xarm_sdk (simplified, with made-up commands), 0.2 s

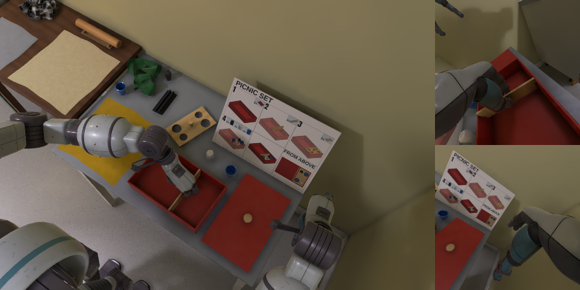R 521 -598 294, 0 0 -100, 100 0 0, 119, tips 21 -14 152, 30 130 154, 6 130 155. L 461 -188 60, 1 -5 -100, 9 99 -5, 2, tips 22 -47 154, 29 -69 154, 6 -69 154. Base. Camera 162 -505 1287, 38 23 -90, 54 -84 1
right.set_servo_cartesian([520.9, -597.7, 294.0, -180.0, 0.1, 90.0])
right.set_gripper_position(850)
right.move_thumb(21.3, -13.6, 151.9)
right.move_index(29.9, 129.6, 153.6)
right.move_middle(5.7, 130.3, 154.5)
left.set_servo_cartesian([460.7, -188.2, 59.6, -177.4, 1.1, 174.9])
left.set_gripper_position(15)
left.move_thumb(22.2, -46.6, 153.8)
left.move_index(29.1, -69.4, 154.2)
left.move_middle(5.8, -68.7, 154.4)
base.move(0.0, 0.0, 0.0)

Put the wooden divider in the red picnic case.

right.set_servo_cartesian([521.2, -597.9, 293.5, -179.9, 0.1, 90.0])
left.set_servo_cartesian([460.6, -188.2, 44.3, -177.4, 1.1, 174.9])
left.set_gripper_position(0)
left.move_thumb(22.7, -53.2, 152.0)
left.move_index(29.4, -65.4, 153.0)
left.move_middle(6.0, -67.3, 153.5)
base.move(0.1, 0.1, 0.0)
